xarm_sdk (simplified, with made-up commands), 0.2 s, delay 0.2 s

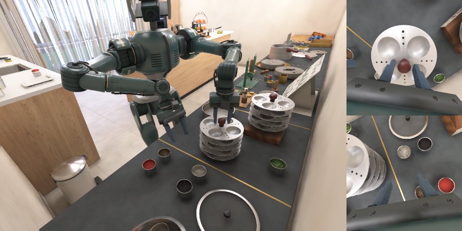R 468 -181 908, 47 4 -88, 8 -100 0, 64. L 536 -5 943, 0 0 -100, 68 73 0, 44. Base. Camera 925 -500 1350, -72 46 -52, 58 81 -7
right.set_servo_cartesian([467.8, -180.7, 908.3, -179.9, -27.8, 4.6])
right.set_gripper_position(494)
left.set_servo_cartesian([536.3, -5.4, 942.8, -179.9, -0.1, 137.0])
left.set_gripper_position(343)
base.move(0.0, 0.0, 0.0)

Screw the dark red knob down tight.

right.set_servo_cartesian([468.0, -180.4, 908.4, -179.9, -27.8, 4.6])
left.set_servo_cartesian([536.4, -5.3, 942.8, -179.6, -0.4, 181.9])
